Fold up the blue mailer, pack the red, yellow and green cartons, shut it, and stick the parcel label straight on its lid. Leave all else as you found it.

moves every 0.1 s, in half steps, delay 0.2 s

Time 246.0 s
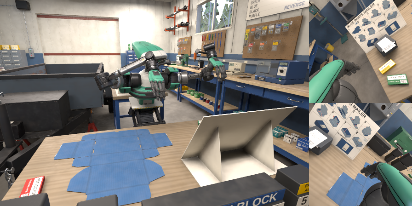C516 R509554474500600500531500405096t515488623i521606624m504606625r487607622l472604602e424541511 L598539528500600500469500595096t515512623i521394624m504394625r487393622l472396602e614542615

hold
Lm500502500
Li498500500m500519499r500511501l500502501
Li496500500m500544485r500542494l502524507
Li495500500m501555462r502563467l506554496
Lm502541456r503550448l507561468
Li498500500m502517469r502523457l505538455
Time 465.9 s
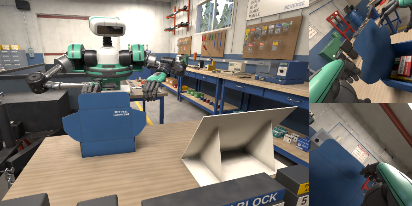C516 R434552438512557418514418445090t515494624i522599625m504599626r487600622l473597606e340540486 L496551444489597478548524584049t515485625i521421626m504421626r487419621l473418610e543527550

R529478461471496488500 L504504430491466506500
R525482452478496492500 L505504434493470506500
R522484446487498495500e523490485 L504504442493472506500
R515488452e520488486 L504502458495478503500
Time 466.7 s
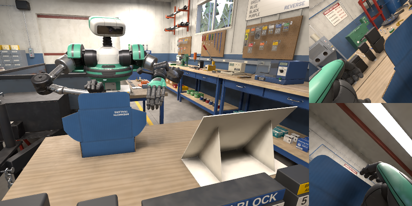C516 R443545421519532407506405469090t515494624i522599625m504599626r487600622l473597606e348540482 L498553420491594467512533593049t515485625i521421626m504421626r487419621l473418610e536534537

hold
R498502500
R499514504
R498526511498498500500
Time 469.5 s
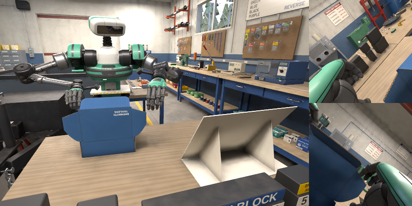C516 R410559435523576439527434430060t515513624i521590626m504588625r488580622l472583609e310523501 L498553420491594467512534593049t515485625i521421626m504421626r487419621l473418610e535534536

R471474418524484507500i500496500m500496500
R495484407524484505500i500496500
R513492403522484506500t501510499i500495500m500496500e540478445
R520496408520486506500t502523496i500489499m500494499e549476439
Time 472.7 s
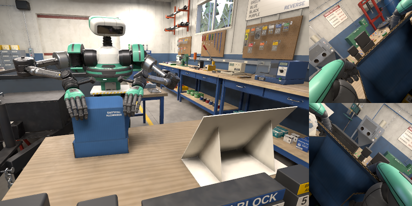C516 R427564419522593472549465420049t518515625i521579626m504579625r488580622l472582609e326517485 L473563429491593465511536593048t518484624i521421625m504421626r488419621l473418610e530544537

Rt500501500 Lt500501500
Rt499501500 Lt500501500
Li501500501
L500494498i501501501
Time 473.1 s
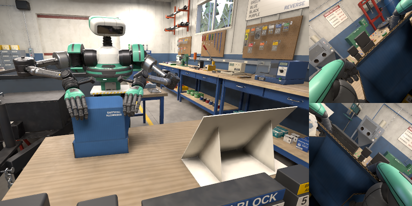C516 R427564419522593472549465420049t517515625i521579626m504579625r488580622l472582609e326517485 L473563429491593465511536593049t516485624i521420625m504421626r487419621l473418610e530544537

Rt500501499 L499492496t500500501
Rt500501499 L499490496i500501500
L500492498
L500492500
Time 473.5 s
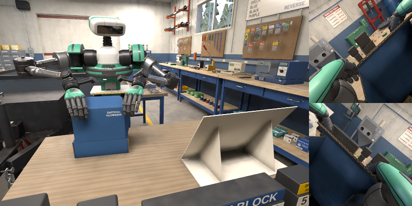C516 R427564419522593472549465420050t515514624i521579626m504579625r488580622l472582609e326517485 L473562429491593465512536593051t515487624i522421626m504421626r487419621l473418610e530544536

Rt500502500 L500496500i499500500
hold
hold
L487502499502500500500
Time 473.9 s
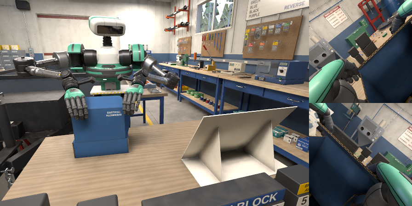C516 R427564419522593472548465420050t515514624i521579626m504579625r488580622l472582609e326517485 L473561428491593465512536592050t514486625i521421626m504421626r488419621l473418610e530544536

L475504499502502500500t502499500
L469504496502502500500t502499499
R498500500 L470502494
R491500498502502500500t501503500i500500499 L474502495
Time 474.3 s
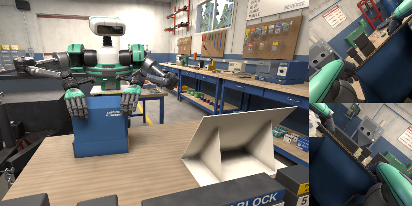C516 R427564419522593472549465420050t515514624i521579626m504579625r488580622l472582609e326517485 L469562428491594466513535593051t514486625i521421626m504421626r488419621l473418610e528544533

R485498495t501503501 L481500498t503498500
R480498494500502502500 L489500498
R481498496500502502500 Lt503498500
R485498497i500500501
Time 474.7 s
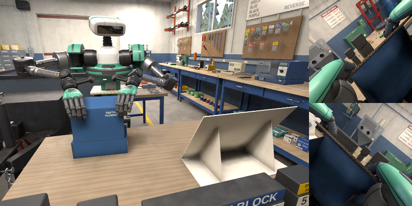C516 R425564418522594473548465419050t515514625i521579625m504579625r488580622l472582609e325517486 L465562427491594466513535593051t515487624i521421626m504421626r487419621l473418610e526545531

R491498496 Lt502497500i501500499
R495500497
hold
Ri500499500
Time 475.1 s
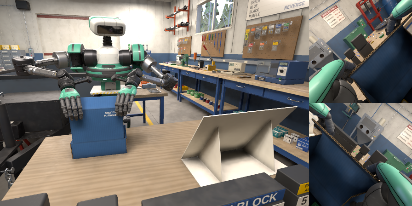C516 R422564418521594473547466419050t515515625i521580626m504579625r488580622l472582609e324516487 L465562427491594466513535593051t515486624i521421625m504421626r487419621l473418610e525546531

Rt500502499
R498500502 L498500502t502498501i500501501
R496504511491494496500i500498500 L490508510490502500500
R492508522482488493500t500501500 L480516523481508498500
R492512530481482496500 L474522532481512496500
R495516534483480497500 L478522533485516495500t502498500i499501500
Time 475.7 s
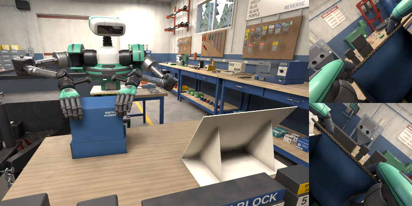C516 R422564418522593471548464420050t515515624i521580626m504579625r488580622l472582609e322517488 L464562428490593464513537592050t515486625i522420625m504421626r488419621l473418610e526546532

R497520533488482500500 L482524532489518494500
R496522531493484504500i499500500 L487526533492516493500
R496524531495486503500 L488528533494514493500t502500500
R496528531494488501500 L488532531497512495500i501502500
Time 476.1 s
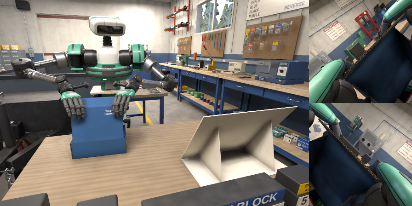C516 R421567425528589463557454432049t514515624i521579626m504579625r488580622l472582609e317520493 L460566434489588454524547585049t515484625i521420626m504421626r488419621l473418610e528549540

R496532529496492499500i501498500 L490536531498508498500i501504500
R495536526498494498500t502501500 L492540528496506501500t502500500
R496540521500498498500i502494500 L493540524i501507500
R497540515502500498500t501505500i502496500m500499500r500497500l500497500 L496538519498502502500i502508500e501512522
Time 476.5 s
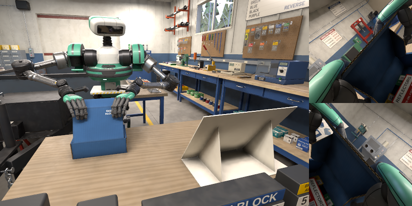C516 R419572432531586460563450441052t514515624i519584626m504579625r488580622l472582609e313524499 L458572441488586451532550580052t515485625i520416626m504421626r487419621l473418610e530550547

R500534510504500499500t501512499i501491500m500495500 L499532513498500502500t501495499i501502500m500501500r500504500l500503500e499508516
R503528505t501521496i500484499m501491498 L500526508t501489499i501504500m500503500l500504500
R504518499504502501500t502523494i500479498m501487497 Lt501483497i500507499m500504499
Rt501511497i500485499m501491498 Lt501486498i500510500
